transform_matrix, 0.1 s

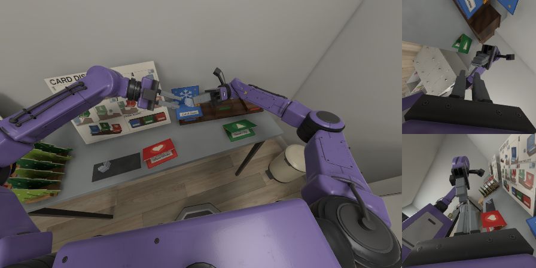R 527 -55 209, -33 94 9, 75 32 -57, 0. L 494 17 240, 0 -88 -48, 63 -37 68, 19. Base. Camera 120 -11 577, 55 -9 -83, -16 -99 0
right matrix: 0.568 0.754 -0.330 0.527 0.119 0.321 0.940 -0.055 0.814 -0.573 0.093 0.209; gripper: 0.000
left matrix: 0.774 0.634 -0.003 0.494 0.304 -0.375 -0.876 0.017 -0.556 0.677 -0.482 0.240; gripper: 0.019
base: 0.000 0.000 0.000

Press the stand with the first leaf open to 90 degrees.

right matrix: 0.567 0.754 -0.331 0.527 0.119 0.322 0.939 -0.056 0.815 -0.572 0.093 0.209
left matrix: 0.774 0.634 -0.001 0.495 0.305 -0.373 -0.876 0.016 -0.556 0.678 -0.482 0.241
base: -0.001 0.000 -0.109
